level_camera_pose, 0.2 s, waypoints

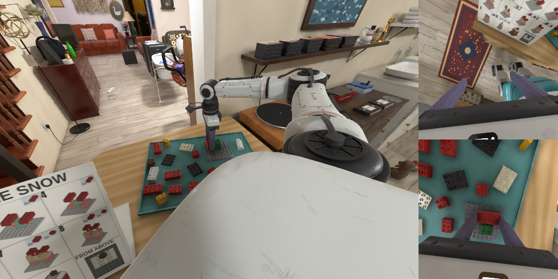R 4 481 548, 0 100 0, -20 0 98, 62. L -301 150 -210, 0 100 0, 50 0 87, 128. Base. Head -60 40. Camera 532, 0 65 76, 100 0 0
R501620387500600500480500598062 L425537197500600500550500587128 B500500500 E500500

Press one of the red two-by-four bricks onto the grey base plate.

R501622387500600500480500598052 L425538197
